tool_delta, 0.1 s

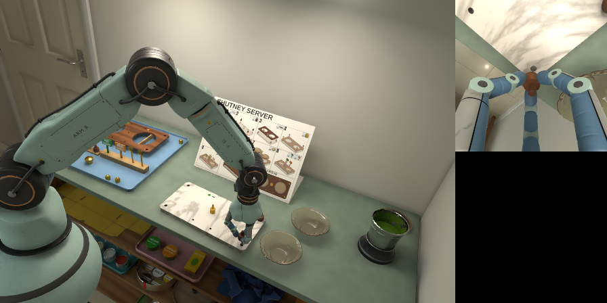R 101 766 678, 0 100 0, 97 0 -26, 18, tips 0 -16 146, 15 9 146, -15 8 146. Base. Camera 831, 4 56 83, 100 -7 0

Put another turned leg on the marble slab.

R502506502500500500485t500509496i488493494m511493494 B500500500
